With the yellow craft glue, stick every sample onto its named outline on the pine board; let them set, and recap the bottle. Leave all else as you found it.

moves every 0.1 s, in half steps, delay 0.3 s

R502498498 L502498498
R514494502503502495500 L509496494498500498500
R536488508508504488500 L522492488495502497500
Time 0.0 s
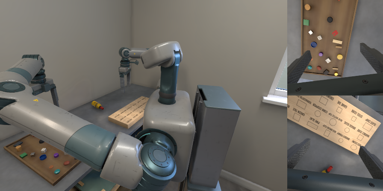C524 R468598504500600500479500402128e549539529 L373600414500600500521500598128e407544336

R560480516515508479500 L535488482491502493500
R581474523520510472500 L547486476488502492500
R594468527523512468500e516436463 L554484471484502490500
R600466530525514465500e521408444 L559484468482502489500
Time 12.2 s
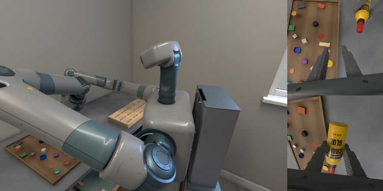C524 R374625455492592461564535568041e455593507 L397614419454586524532491594034e413528324

B496484451
B494482443
B493480436
B493478430
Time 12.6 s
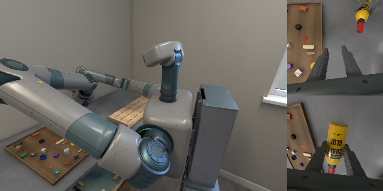C524 R386625476488592462571535561041e469593517 L405614437457586528541491591034e411528338

B493476425
B492475422
B491475420
B491475420
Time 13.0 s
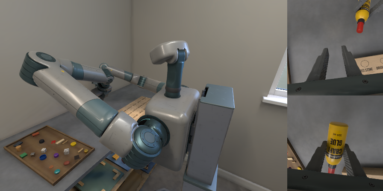C524 R415625511480592465582535546041e503593534 L426614469463586536559491581034e412528369

B492476421
B492476423
B493477427
B493479433
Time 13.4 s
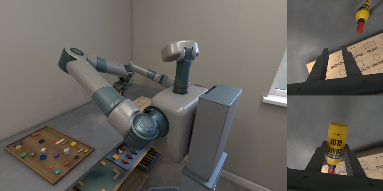C524 R459625546472591470590535525041e550593547 L460614502473586544576491564034e422528408

B494481439
B495483446
B496486455
B497489464
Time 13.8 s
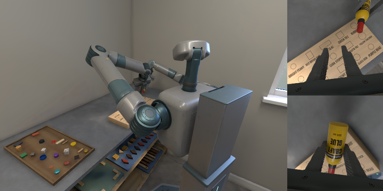C524 R503626566467591477593535505041e594593548 L495614524483586548588491547034e439528441

B498492474
B499495485
hold
hold
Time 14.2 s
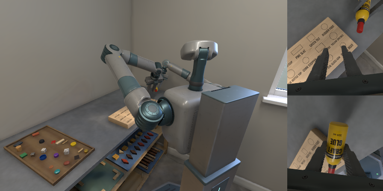C524 R532625574464591482593535493041e621593544 L518614533489586550593491535034e453528459

B500500500
R502494498 L500494498
R504486497e496490501 L504488497e501494504
R502474498e496478501 L502476498e501482504
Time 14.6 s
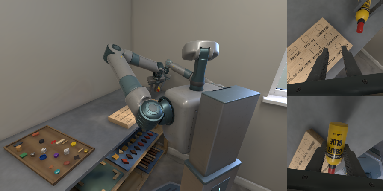C524 R535625575464592482593535492041e626593543 L521614534490586551594491534034e456528463

R499462496e494466501 L499464496e501468504
R497450496e494454501 L497452496e498458502
R499440496e494446501 L499442496e498450502
R500430498e492438501 L499430496e500444500
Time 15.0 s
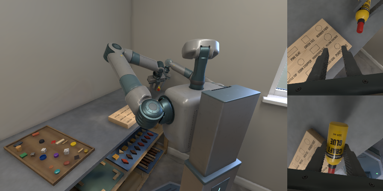C524 R536623575464592482593535492041e627591543 L521611534490586551594491533034e456527463

R500430498e492438501 L499430496e500444500
R499434496e494442501 L499436496e498446500
R499440496e494444501 L498442498e498450502
R499442496e494446501 L498442498e498450502
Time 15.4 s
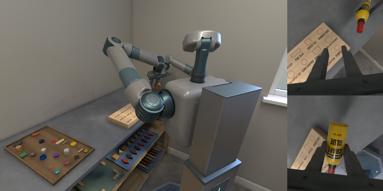C524 R536614575464592482593535492041e627583543 L521602534490586551594491533034e456518463

R500442498e494446501 L498442498e500450502
R499442496e494446501 L499444496e500450502
R499444496e494448501 L499446496e501452504
R499444496e494446501 L499444496e499452504
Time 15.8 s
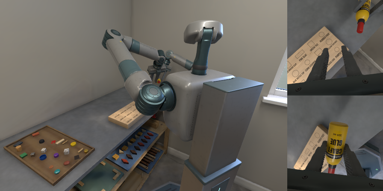C524 R536604575464592482593535492041e627573543 L521592534490586551594491533034e456509462

R499442496e494446501 L499442496e499450504
R498440498e494444501 L499440496e498448502
R499442496e494446501 L499444496e501450504
R499442496e494446501 L499444496e501450504
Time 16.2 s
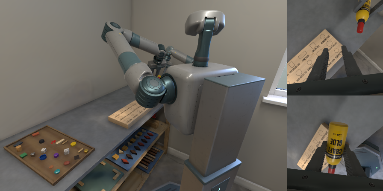C524 R536595575464592482593535492041e627564543 L521583534490586551594491533034e456500462

R499442496e494446501 L499444496e501450504
R500442498e494446501 L499444496e499450504
R500438498e494442501 L499440496e498448502
R499440496e494442501 L499442496e498448502
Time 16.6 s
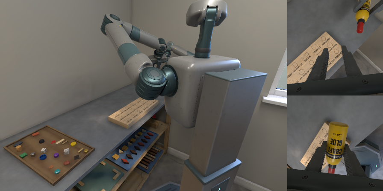C524 R536586575464592482593535492041e627555543 L521574534490586551594491533034e456491462

R497440496e494444501 L497442496e500448502
R499444496e494446501 L497444496e499450504
R499444496e494446501 L499446496e499452504
R499450496e494450501 L500450498e499454506
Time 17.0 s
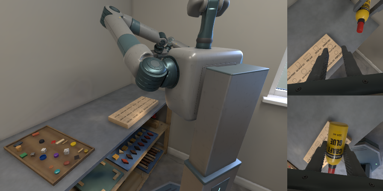C524 R536576575464592482593535492041e627546543 L521565534490586551594491533034e456481462

R499458496e496456499 L500460498e499460508
R499470496e494470499 L499470496e499472506
Re494480501
R499490496 L499492496
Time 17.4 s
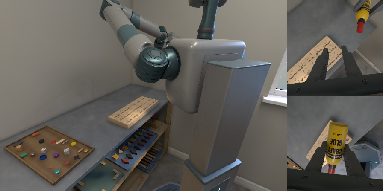C524 R536568575464592482593535492041e627537543 L521556534490586551594491533034e456472462

hold
hold
hold
hold
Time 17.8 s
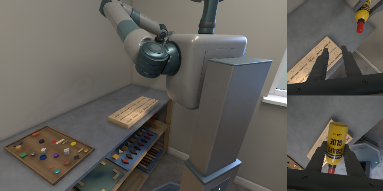C524 R536566575464592482593535492041e627533543 L521554534490586551594491533034e456468463

Le486534513
Le471566521
Le462592529
Le465604530
Le471608531
Le477610530
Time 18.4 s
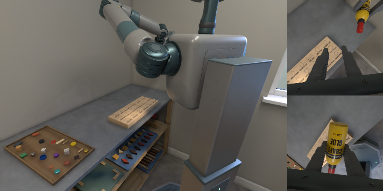C524 R536565575464592482593535492041e627533543 L521554534490586550594491533034e454472464

Le485610529
Le492610528
Le496612525
Le504608524
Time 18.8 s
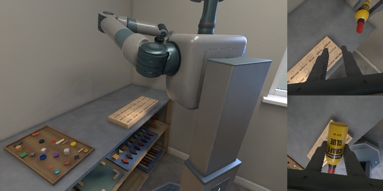C524 R535565575464592482593535492041e627533543 L521554534490586550594491533034e449489469

Le510610523
L497498496e520610523
Le521610519
Le532606519
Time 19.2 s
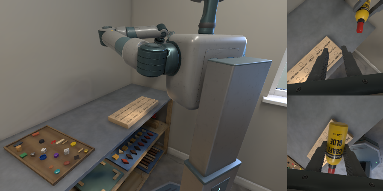C524 R536565575464592482593535492041e627533543 L521554534491586550594491533034e448506473

Le529590513
hold
L497498496
hold
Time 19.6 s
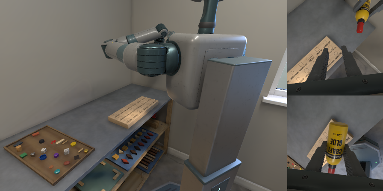C524 R536565575464592482593535492041e627533543 L521553534491586550594491533034e452524477

hold
hold
R480516489497502505500 L485516494508500497500e468500481
R459538483491506510500 L468536493513500494500e430496457
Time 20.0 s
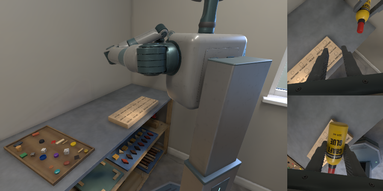C524 R536565575464592482593535492041e627532543 L521554534490586551594491533034e454531478

R435562473485510517500 L445558489523502490500e403514431
R417576467481512519500 L431570485528504487500e392544411
R409586463480512524500 L424580482530504487500
R407590463480514524500 L424586482532504484500e403616381
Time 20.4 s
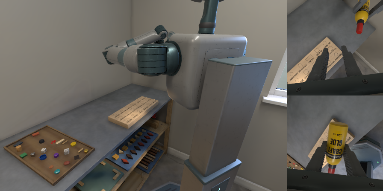C524 R533568574462590481592537490041e626535543 L520556534491584553594489533034e450530475

R407590463480514524500 L424586484534504486500e413628367
R409590463480514524500 L424586484534504486500
R409590463480514524500 L425586486536504486500
R409590463480514524500 L428586492534504486500
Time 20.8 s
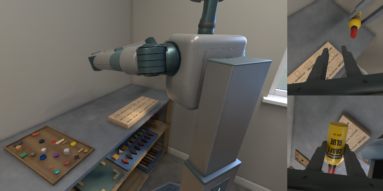C524 R519582569450583474586546480041e622547541 L508569533498575566593477529034e433540460

R415584466482514523500 L441580508529504489500
R424576470483512521500 L460572525519502493500
R441560477487510516500 L480554536e503536471
R457542485490508512500 L494538536e510518500
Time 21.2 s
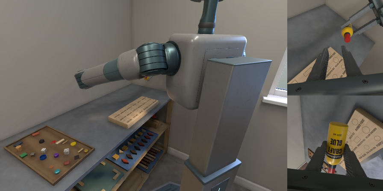C524 R504597564438572469578554467041e616561537 L496583531506560580591464521034e420560436

R476524490493504507500 L500520524502500500500
hold
L502500502
hold
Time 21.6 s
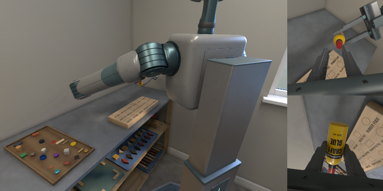C524 R492608560429562467570558458041e610571532 L490594536509554584590459517034e419568426

hold
hold
hold
hold
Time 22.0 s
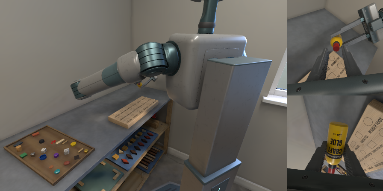C524 R491610559428560467569558457041e609572531 L490595538509553584590459517034e420569427

R504496497 L504496499
hold
hold
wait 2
L506508513500500500496
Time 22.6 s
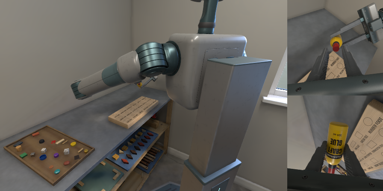C524 R491610559428561467569558457041e609572531 L491595538509553584590459517034e420569427

L509518527
R502498500 L510524537
L508524537
L506522535
L505518530
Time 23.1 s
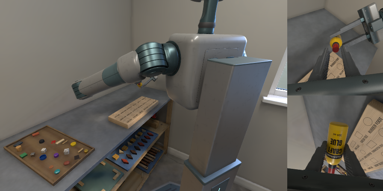C524 R491610559428561467569558457041e609572531 L491596540509553584590459517030e421569428

R501496496 L503512520
hold
hold
hold
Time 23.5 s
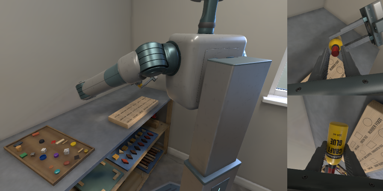C524 R491610559428560467569558457041e609572531 L492600546509553584590459517030e424572432

hold
L502498498500500500479
hold
hold
R502498500
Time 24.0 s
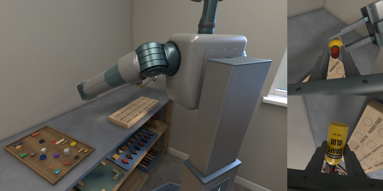C524 R491610559428561467569558457041e609572531 L492601548509553584590459517030e425572433

R501500504502502500500 L499494492
R502504512 L499490484
R503508518 L498486478
R506514525 L500482474e489488494
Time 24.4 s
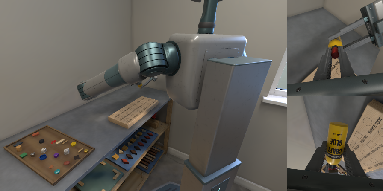C524 R491610559428560466569558457041e609572531 L493601548509553584590459516017e425572433

R503510518 L500484476
R503510518 L500484478
R503510518 L500486478
R505508515 L499486480
